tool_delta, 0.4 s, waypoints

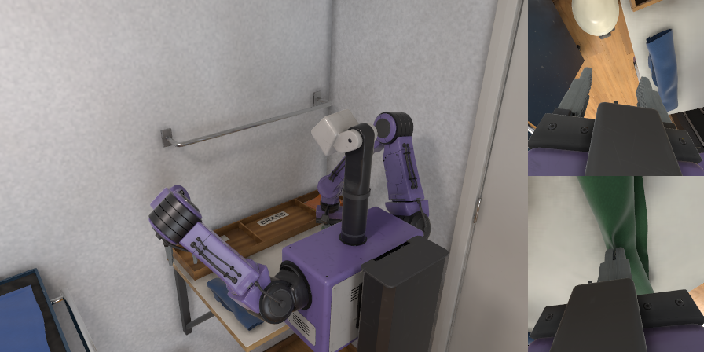R 208 951 1369, 0 100 0, 99 0 -14, 2. L -277 849 1124, 0 100 0, 100 0 9, 64. Base. Camera 1001, -1 45 89, 100 3 0

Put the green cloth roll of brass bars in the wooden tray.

R500501500500500500540 L500500500 B500500500
